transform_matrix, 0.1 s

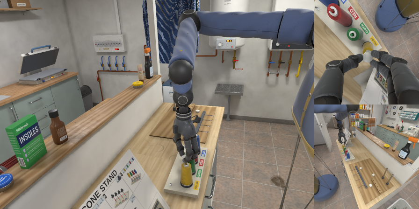R 569 44 1037, 0 0 -100, -76 64 0, 19, tips 0 -21 177, 15 21 178, -15 20 179. Base. Camera 376 784 1600, 35 -85 -39, -94 -35 -7
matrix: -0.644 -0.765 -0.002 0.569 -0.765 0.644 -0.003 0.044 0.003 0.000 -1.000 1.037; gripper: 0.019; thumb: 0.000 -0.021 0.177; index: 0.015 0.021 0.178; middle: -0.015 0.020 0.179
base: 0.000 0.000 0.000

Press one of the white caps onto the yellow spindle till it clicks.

matrix: -0.644 -0.765 -0.001 0.568 -0.765 0.644 -0.002 0.045 0.002 0.000 -1.000 1.036; gripper: 0.004; thumb: 0.000 -0.008 0.172; index: 0.015 0.013 0.175; middle: -0.015 0.009 0.175
